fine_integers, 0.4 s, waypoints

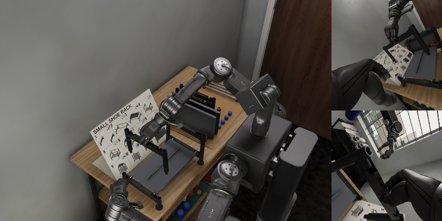R 465 207 302, 39 10 -92, 1 99 12, 15, tips 12 27 105, 17 54 106, 3 55 106, -8 34 56, -18 33 50. L 401 426 243, 19 -37 -91, -68 61 -40, 41, tips 7 -5 104, 18 -58 106, 3 -59 105, -8 -34 56, -18 -33 50. Base. Camera -205 983 1407, 44 -60 -67, -81 -59 0
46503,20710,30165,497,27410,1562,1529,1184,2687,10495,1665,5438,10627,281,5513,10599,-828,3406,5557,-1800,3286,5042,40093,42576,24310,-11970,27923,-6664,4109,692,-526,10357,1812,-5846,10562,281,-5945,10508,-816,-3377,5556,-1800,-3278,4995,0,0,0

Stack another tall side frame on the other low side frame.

44499,27562,24236,812,26825,2030,40,1304,4554,9834,1666,4559,10389,310,4892,10357,-830,3410,5560,-1751,3259,5013,40105,42559,24307,-11966,27920,-6672,4121,671,-491,10385,1884,-5911,10631,279,-5954,10491,-817,-3379,5565,-1786,-3278,5001,-3,8,2
